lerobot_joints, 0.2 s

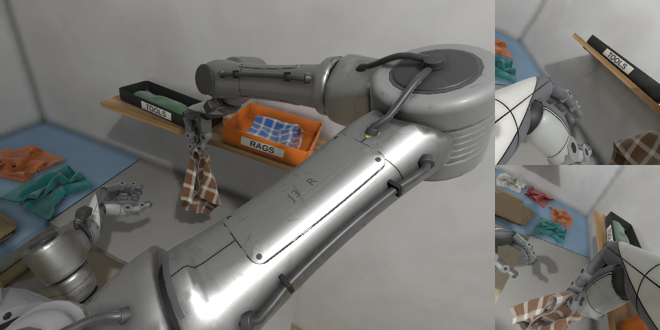R joints 115 61 -98 116 122 -39 -5, 571 -55 378, -6 0 -100, 30 95 -2, 0, tips 17 41 134, 24 54 136, 8 53 136, -11 52 132. L joints 6 10 -60 130 -62 -87 136, 475 47 246, 86 -46 -24, -47 -88 0, 42, tips 14 -22 134, 25 -80 135, 7 -80 135, -12 -80 131. Torso joints 760. Base. Camera 62 -352 752, 78 25 -57, 38 -91 13
{"right_j1.pos": 114.5, "right_j2.pos": 61.5, "right_j3.pos": -97.7, "right_j4.pos": 115.5, "right_j5.pos": 121.9, "right_j6.pos": -39.4, "right_j7.pos": -5.4, "right_grip.pos": 0, "right_thumb_x.pos": 16.9, "right_thumb_y.pos": 40.6, "right_thumb_z.pos": 134.5, "right_index_x.pos": 24.1, "right_index_y.pos": 53.5, "right_index_z.pos": 135.5, "right_middle_x.pos": 7.6, "right_middle_y.pos": 53.1, "right_middle_z.pos": 136.3, "right_ring_x.pos": -11.4, "right_ring_y.pos": 51.6, "right_ring_z.pos": 131.8, "left_j1.pos": 6.4, "left_j2.pos": 10.2, "left_j3.pos": -60.4, "left_j4.pos": 130.4, "left_j5.pos": -62.3, "left_j6.pos": -87.2, "left_j7.pos": 136.1, "left_grip.pos": 40, "left_thumb_x.pos": 13.8, "left_thumb_y.pos": -21.7, "left_thumb_z.pos": 134.3, "left_index_x.pos": 24.8, "left_index_y.pos": -79.8, "left_index_z.pos": 135.3, "left_middle_x.pos": 6.7, "left_middle_y.pos": -79.9, "left_middle_z.pos": 135.3, "left_ring_x.pos": -11.6, "left_ring_y.pos": -79.9, "left_ring_z.pos": 131.5, "t1.pos": 760.1, "forward.pos": 0.0, "left.pos": 0.0, "turn_left.pos": 0.0}

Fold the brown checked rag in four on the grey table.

{"right_j1.pos": 113.5, "right_j2.pos": 61.8, "right_j3.pos": -95.7, "right_j4.pos": 114.7, "right_j5.pos": 123.7, "right_j6.pos": -41.2, "right_j7.pos": -8.8, "right_grip.pos": 0, "right_thumb_x.pos": 18.9, "right_thumb_y.pos": 62.3, "right_thumb_z.pos": 126.2, "right_index_x.pos": 21.2, "right_index_y.pos": 39.5, "right_index_z.pos": 129.7, "right_middle_x.pos": 6.0, "right_middle_y.pos": 45.2, "right_middle_z.pos": 132.0, "right_ring_x.pos": -11.4, "right_ring_y.pos": 51.5, "right_ring_z.pos": 131.8, "left_j1.pos": 6.3, "left_j2.pos": 11.1, "left_j3.pos": -60.3, "left_j4.pos": 130.5, "left_j5.pos": -61.8, "left_j6.pos": -86.1, "left_j7.pos": 137.0, "left_grip.pos": 42, "left_thumb_x.pos": 13.8, "left_thumb_y.pos": -21.2, "left_thumb_z.pos": 134.4, "left_index_x.pos": 25.2, "left_index_y.pos": -80.2, "left_index_z.pos": 135.2, "left_middle_x.pos": 6.7, "left_middle_y.pos": -80.4, "left_middle_z.pos": 135.3, "left_ring_x.pos": -11.6, "left_ring_y.pos": -80.9, "left_ring_z.pos": 131.5, "t1.pos": 760.1, "forward.pos": 0.0, "left.pos": 0.0, "turn_left.pos": 0.0}
